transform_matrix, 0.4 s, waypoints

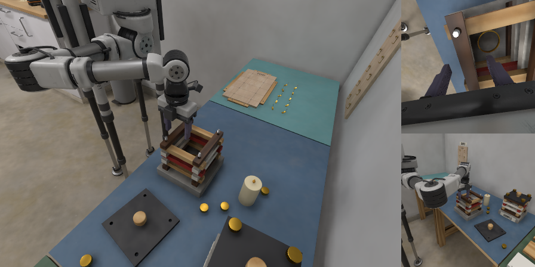R 590 -67 163, 0 0 -100, 95 31 0, 66. Base. Camera 985 -347 613, -52 51 -69, 66 75 6
matrix: -0.307 0.952 0.004 0.590 0.952 0.307 -0.004 -0.067 -0.005 0.002 -1.000 0.163; gripper: 0.066
base: 0.000 0.000 0.000

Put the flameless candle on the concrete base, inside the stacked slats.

matrix: -0.307 0.952 0.002 0.593 0.952 0.307 -0.005 -0.066 -0.005 0.000 -1.000 0.186
